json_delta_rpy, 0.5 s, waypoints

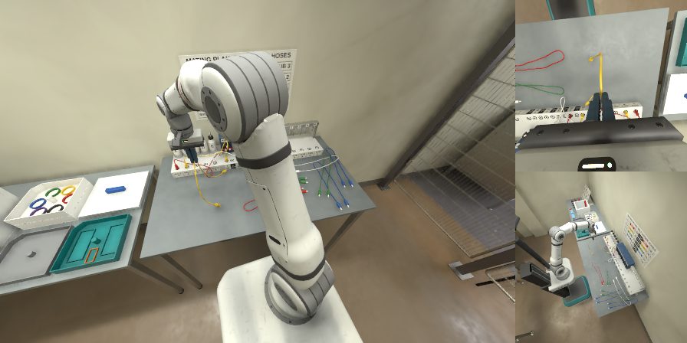R 544 219 288, 0 -1 -100, 8 100 -1, 3. Base. Head -17 47. Camera 0 126 747, 65 -20 -73, -29 -96 0

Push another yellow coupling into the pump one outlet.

{"arm": {"position": {"x": 9.9, "y": 124.5, "z": -155.9}, "rotation": {"roll": 0.3, "pitch": -0.2, "yaw": 0.0}, "grip": 0.00}, "base": {"forward": -0.1, "left": 0.0, "turn_left": 0.0}, "head": {"pan": 0.0, "tilt": -0.2}}
